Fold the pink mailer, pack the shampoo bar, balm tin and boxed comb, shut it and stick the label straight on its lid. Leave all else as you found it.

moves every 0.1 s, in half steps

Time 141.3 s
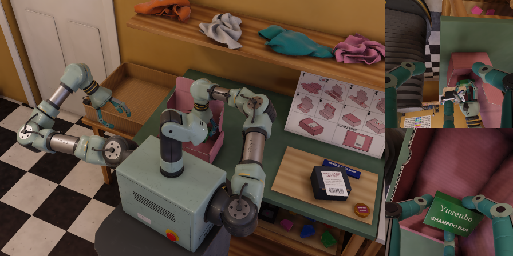C544 R514789539500600500542500591056t500465646i526517646m464522646e561714489 L432766540558581490489520597082t500549647i542476647m457475647e364751494

R501588496t499506498m522491494
R501558496t499506499
R501534496t499506499
R500522498t499506499m521491494
R500516498t499506498
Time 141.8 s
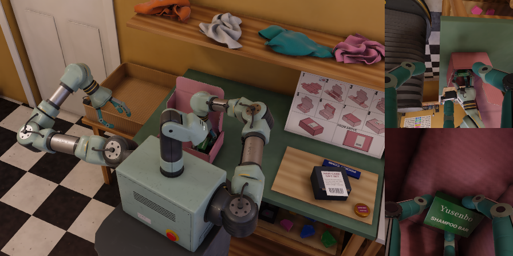C544 R514804539500600499541501591056t500465646i526517646m464522646e561723490 L432766540558581490489520597082t500549647i542476647m457475647e364751494

R500508498t499506498
Rt499506498
Rt499506499
Rt499506499
Rt499506499
Rt499504499i489497497m516494496
Rt500501499i496499499m506498499
Rt500499500i501500500m499500500
Rt500498500i502502500m498501500
Rt500497500i502502500m497502500
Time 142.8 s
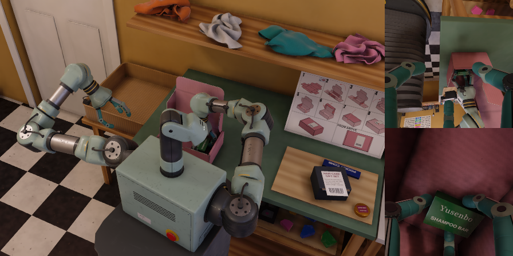C544 R514806539500600500541500591060t500463646i528517646m462523646e561723491 L432766541558581490489520597082t500549647i542476647m457475647e364751494

Rt500496500i503503500m497502500
Rt500494500i510506500m495503500
Rt500495500m497501500
Rt500496500i508503500m500499500
Rm503497500
